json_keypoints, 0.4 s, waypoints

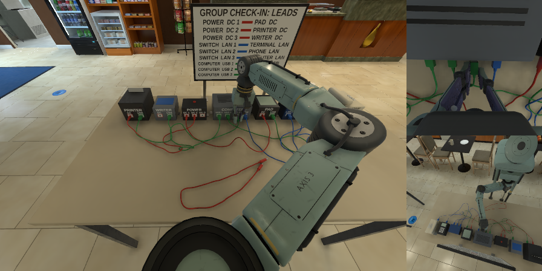R 788 -169 848, 2 0 -100, 2 -100 0, 15. Base. Head 0 46. Camera 237 0 1295, 70 0 -72, 0 -100 0
{"arm": {"points": [784.7, -168.7, 967.9, 787.2, -151.4, 847.9, 788.1, -186.3, 848.0]}, "base": [0.0, 0.0, 0.000], "head": [-0.001, 0.801]}

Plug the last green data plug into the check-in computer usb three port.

{"arm": {"points": [793.7, -168.4, 968.0, 796.6, -158.7, 848.1, 797.1, -178.8, 848.1]}, "base": [0.0, -0.2, 0.000], "head": [0.001, 0.801]}
